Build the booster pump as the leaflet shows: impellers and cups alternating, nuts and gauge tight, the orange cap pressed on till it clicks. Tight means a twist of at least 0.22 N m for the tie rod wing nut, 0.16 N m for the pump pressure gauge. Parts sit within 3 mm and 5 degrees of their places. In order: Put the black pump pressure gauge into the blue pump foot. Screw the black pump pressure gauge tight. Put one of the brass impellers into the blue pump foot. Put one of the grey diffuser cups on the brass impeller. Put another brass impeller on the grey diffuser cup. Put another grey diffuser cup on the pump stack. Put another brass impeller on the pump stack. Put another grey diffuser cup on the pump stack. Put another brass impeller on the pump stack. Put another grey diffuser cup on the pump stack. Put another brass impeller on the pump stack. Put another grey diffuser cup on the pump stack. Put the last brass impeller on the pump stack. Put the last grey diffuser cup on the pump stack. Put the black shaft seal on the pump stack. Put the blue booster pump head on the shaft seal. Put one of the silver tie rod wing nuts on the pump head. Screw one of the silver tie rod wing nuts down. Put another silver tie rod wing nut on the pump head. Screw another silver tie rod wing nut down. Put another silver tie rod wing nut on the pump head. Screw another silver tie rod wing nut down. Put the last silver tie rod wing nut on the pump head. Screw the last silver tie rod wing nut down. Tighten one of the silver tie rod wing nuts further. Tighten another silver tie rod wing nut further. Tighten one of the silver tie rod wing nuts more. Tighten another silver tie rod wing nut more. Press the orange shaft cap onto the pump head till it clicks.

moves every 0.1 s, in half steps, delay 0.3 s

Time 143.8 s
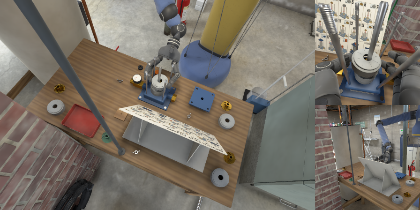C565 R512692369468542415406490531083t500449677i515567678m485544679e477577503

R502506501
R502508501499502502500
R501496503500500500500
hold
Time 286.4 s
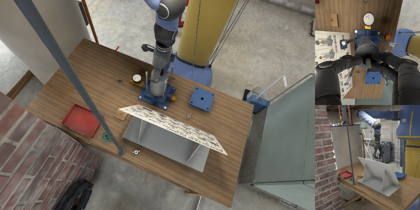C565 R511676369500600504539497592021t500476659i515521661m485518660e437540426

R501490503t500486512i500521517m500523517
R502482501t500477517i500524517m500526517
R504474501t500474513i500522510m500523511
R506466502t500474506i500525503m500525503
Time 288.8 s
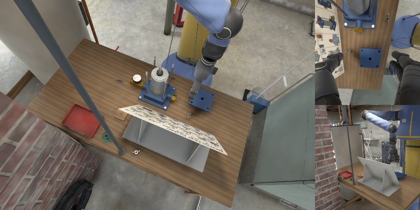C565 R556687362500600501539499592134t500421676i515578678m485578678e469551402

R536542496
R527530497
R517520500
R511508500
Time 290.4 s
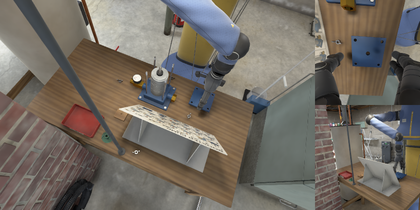C565 R571705360500600500539500592134t500421676i515578678m485578678e483565396

R502506501
R504512501
R506526502
R506540502
R506546502
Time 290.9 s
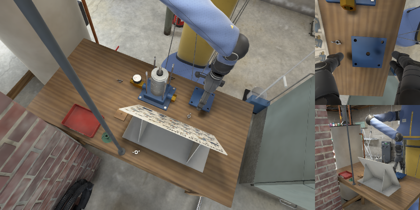C565 R570706360500600500539500592134t500421676i515578678m485578678e483566396

R504542500
R504530501
R504516501e509512499
R504506501e507502498
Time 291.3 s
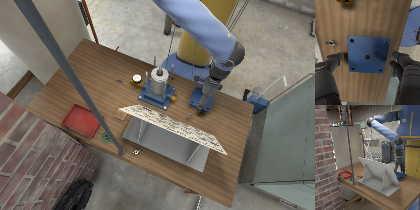C565 R571715360500600501539499592134t500421676i515578678m485578678e485572396

hold
hold
R502498501500502500500
hold
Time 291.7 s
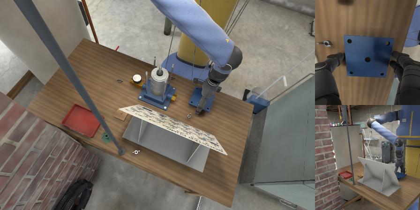C565 R572719360500600500539500592134t500421676i515578678m485578678e487575396

hold
Rt500507500i500496500m500496500
Rt500514500i500488500m500488500
Ri500488500m500488500
Ri500489500m500488500
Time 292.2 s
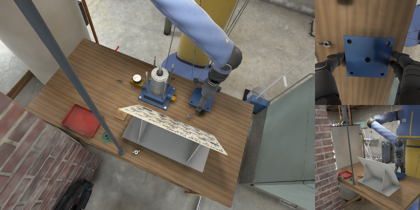C565 R572719360500600500540500592134t500421676i515578678m485578678e487575396

Rt500494500i500495500m500495500
Rt500498502
Rt500514502i500488501m500489501
Rt500528501i500478501m500478501
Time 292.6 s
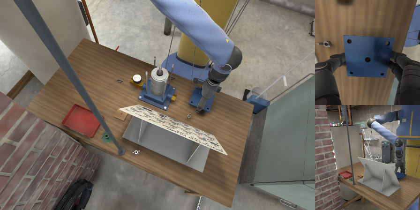C565 R572719360500600500540500592111t500432676i515567678m485567678e487575396

Rt500530500i500476500m500476500
Rt500533497i500472498m500472498
hold
Rt500530499i500475499m500475499
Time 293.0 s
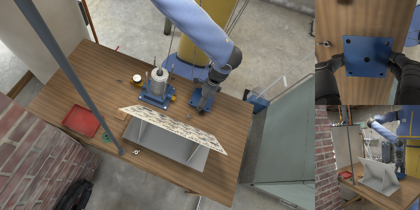C565 R572719360500600500540500592108t500432678i515562678m485563678e487575396

Rt500527499i500479499m500479499
R502488501t500523501i500482500m500482500
R501478503t500519501i500485500m500485500
R497460503t500517501i500487500m500487500
R493444502t500515501i500489500m500489500
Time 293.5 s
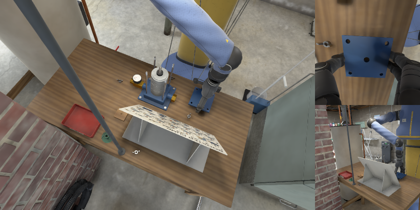C565 R572719360500600500540500592108t500431677i515561678m485562678e487575396

R484420503t500514501m500490500
R476404506t500513501i500490500
R467394507m500490500e456424513
R461390507e455416517
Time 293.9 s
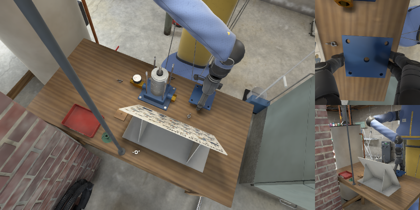C565 R570710360500600500540500592109t500431677i515562678m485562678e484570396

R459386508
R458388510
R457388507
R452392508e455424534
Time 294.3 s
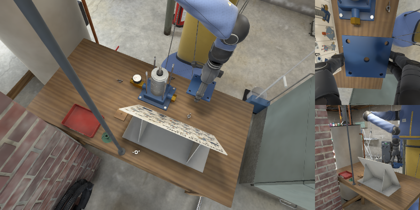C565 R562687361500600500540500592109t500431677i515562678m485562678e474554399

R444404511t500514501i500489500m500489500
R435420514
R422442515
R409462515
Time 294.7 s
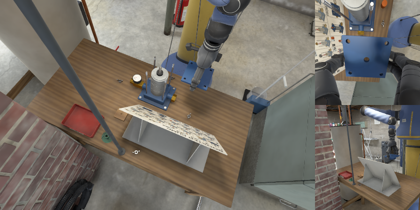C565 R551664363500600500540500592109t500431677i515562678m485562678e463537406

R402480516e431480559
R401490518499498502500
R415494517
R433494513
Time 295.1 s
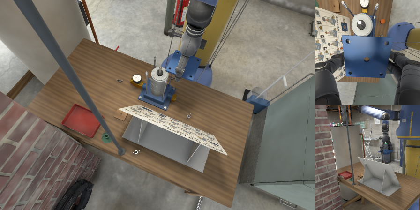C565 R532654366501600500540500592109t500431677i515562678m485562678e449528418

R459494508
R476496506
R490496503
hold
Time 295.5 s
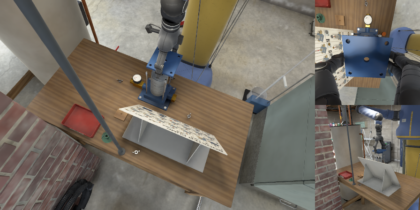C565 R514654369500600500539500592109t500431677i515562678m485562678e436526430

hold
R504494501
hold
hold
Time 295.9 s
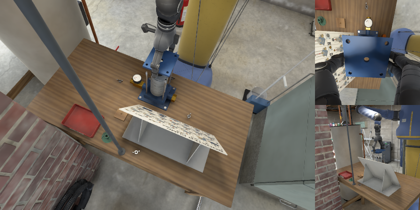C565 R512654370500600500539500592109t500431677i515562678m485562678e434526432

R504498501
R504502501500502500500
R503508499
R503516499
R504522501502500501500e503514493
R504524501e503516493
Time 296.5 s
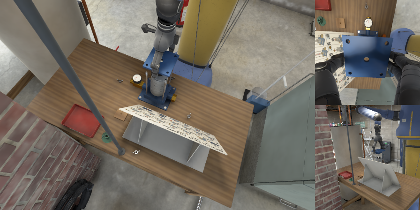C565 R512654370500600500540500592109t500431677i515562678m485562678e434527432

R504518501e502516494
R504510501e498512499
Re497506501
hold
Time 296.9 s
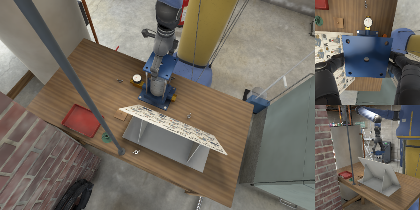C565 R512660369500600501540499592109t500431677i515562678m485562678e435530430

R502494501
hold
hold
R504500501
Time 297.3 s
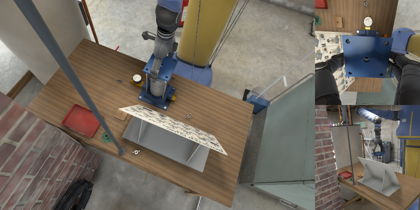C565 R512662369500600501540499592109t500431677i515562678m485562678e435531430

R501504503497502501500
R501506503
R504506501
R504506501
R504506501
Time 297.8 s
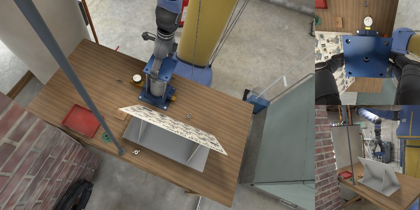C565 R512663369500600500541500591109t500431677i515562678m485562678e434532430

R502506501
R502506501
R503504503
R503504503
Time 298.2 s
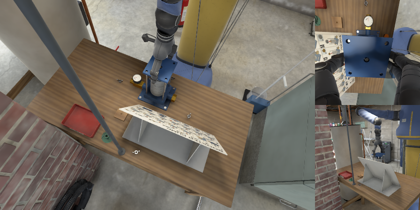C565 R512665369499600500541500591109t500431677i515562678m485562678e434534429

R502506501
R502506501
R504506501
R504506501
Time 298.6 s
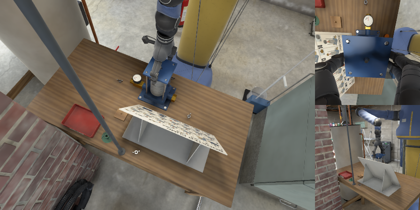C565 R512668370499600500541500591109t500431677i515562678m485562678e434535429

R504506501
R504506501
Rt500513501i500492500m500492500
Rt500511501m500493501
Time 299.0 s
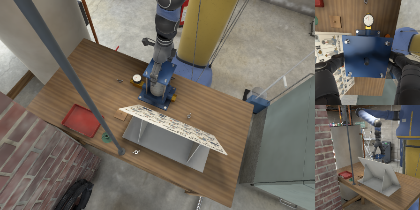C565 R512670369499600500541500591108t500431677i515562678m485562678e435537429

Rt500509501i500494501m500494501
hold
Ri500493500
Rm500493500
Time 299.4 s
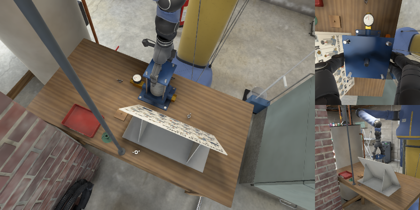C565 R512671369499600500541501591107t500431677i515561678m485561678e435538428

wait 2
Rt500506500i500496500m500496500
Rt500501500i500499500m500499500
Rt500499500i500501500m500501500
Rt500498500i500503500m500503500
Rt500497500i500504500m500504500
Rt500495500i500508500m500507500
R502498501t500494500i500510500m500509500
Rt500497500i500507500
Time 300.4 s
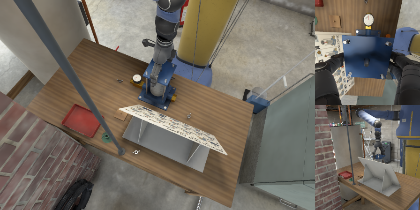C565 R512671369499600499541501591112t500429677i515563678m485564678e435538428

Rt500501500
Rt500501500
hold
hold
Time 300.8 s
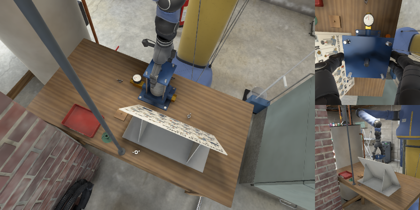C565 R512671369499600500541501591126t500423677i515573678m485572678e435538428

R503494503
R503486503
R504474501
R504462501
R504458501
R502464501t500501500
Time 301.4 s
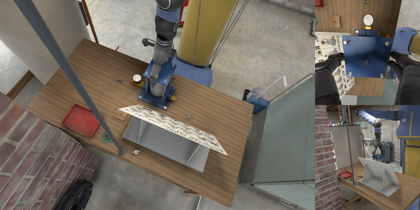C565 R512670369499600500541501591126t500424677i515573678m485573678e434537429

R502476501
R504488501
hold
hold
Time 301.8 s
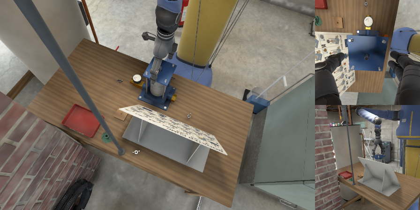C565 R512663369499600499541501591126t500425677i515573678m485573678e434533430

hold
R502494501t500507500i500493500m500493500
R504486501t500512500i500487500m500488500
R507478498500502500500i500487500m500488500
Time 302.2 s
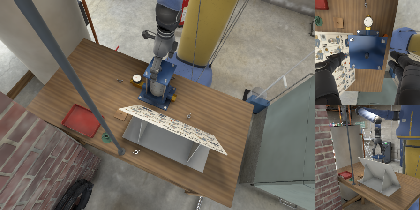C565 R512661369499600500541501591125t500425677i515573678m485573678e434532430

R510474495502504501500t500507500i500487500m500488500
R520474486502512501500t500504500i500487500m500488500
R532474478500520500500t500505500i500488500m500488500e520490482
R544480468500526500500t500507500i500488494m500488496e530494471
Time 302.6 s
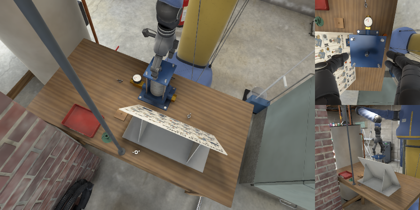C565 R512658369500600500542500591102t500436677i515561678m485562678e434531431

R553488460500532500500t500509500i500488488m500488490e543502459
R559496458500536500500t500509500i500487484m500487484e553486456
R561498457500538500500t500510496i500489489m500488487e560482454
R559502458498538499500t500512489i500489494m500489492e552506458
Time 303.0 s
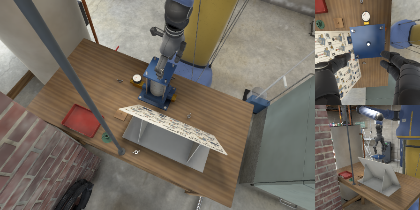C565 R520654363500600500556500583079t500443677i515544674m485546676e439528426

R553510462498538499500t500512485i500490498m500490497e542526462
R544524468498538499500t500512486i500494499m500494499
R538538472498538499500t500510493i500495500m500495500
R532552478500540500500t500507497i500497500m500496500
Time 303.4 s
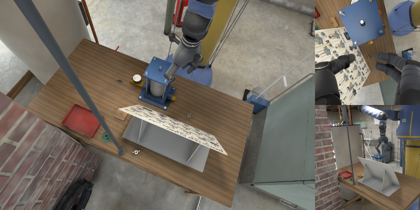C565 R532655353500600501578500563049t500458669i515529661m485530660e452527416

R529560481500540500500t500505500
R523566483498538499500t500505500
R525568486498538499500m500501500
R522568487497538501500t500504499i500498499m500499499e523562483
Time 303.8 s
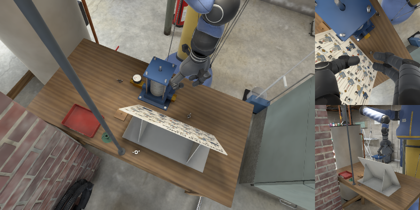C565 R539665347500600501593499537031t500470658i515523660m485524660e459536409

R523568485497538501500t500503500i500500499m500499500e526558482
R523568485498538499500t500502499i500498499m500498499
R522568487498538499500t500499500i500501500m500501500
R522568487498538499500t500500501i500501501m500501501
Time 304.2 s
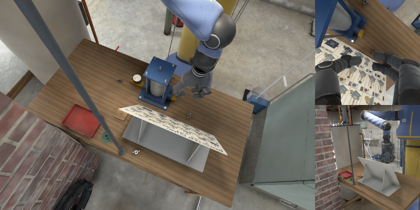C565 R544680344500600501600500508025t500475658i515522660m485523660e464550404

R523568485498538499500t500500501
R521566484497538501500t500501500
R520564486499536502500e530556494
R519554490500530500500e528544494
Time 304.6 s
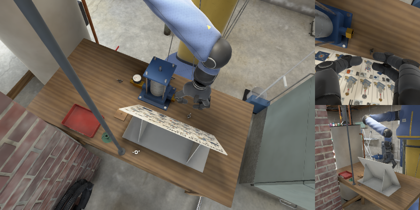C565 R549696340501600501598499478024t500475659i515522660m485523660e470564402

R515540493498524499500e518536498
R510524495497514501500e513530500
R505514498497508501500e508522501
Re504512500
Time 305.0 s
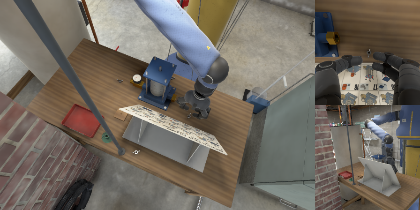C565 R553710337501600501588499452024t500476659i515523660m485523660e477577400

R502500501
R504498501500500500500
R504498501
hold
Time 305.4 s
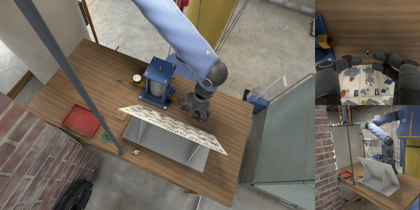C565 R553713336501600500586499449024t500476659i515523660m485523660e478580400

R502504501
R502512501
R502526501
R503538499
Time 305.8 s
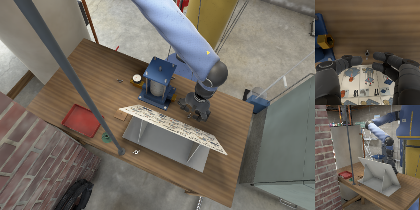C565 R553713336501600500586499449024t500476659i515523660m485523660e478580400

R504544501
R504542501499502502500
R502530501
R504518501
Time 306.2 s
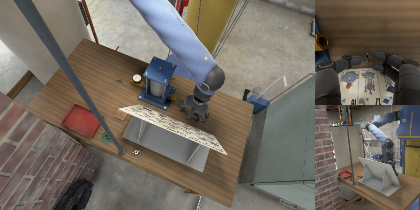C565 R553720336501600500586499449024t500476659i515523660m485523660e480584400

hold
R501504503
Re508500497
hold
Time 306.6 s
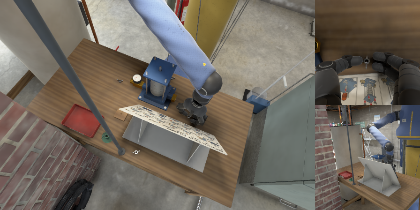C565 R554726336500600500586500448023t500476658i515522660m485522660e482589401

Rt500500501
Rt500504501i500497501m500496501
Ri500496501
Rt500504500i500495500m500495500
